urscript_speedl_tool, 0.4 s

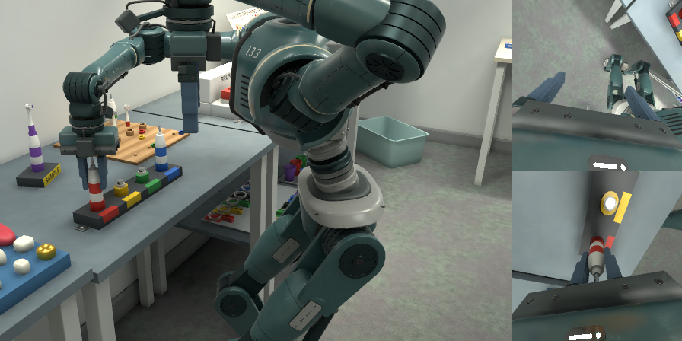R -339 493 1046, 0 100 0, 100 0 4, 26. L -92 243 768, 0 100 0, -8 0 100, 110. Base. Camera 1381, 1 40 92, 100 -1 0

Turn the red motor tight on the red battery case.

speedl(in_tool([0.003, 0.000, 0.000, 0.00, 0.00, -0.60]), a=5) # right
rq_move(161) # right
speedl(in_tool([0.000, 0.000, 0.000, 0.00, 0.00, 0.00]), a=5) # left
rq_move(0) # left
set_base([0.000, 0.000, 0.000])
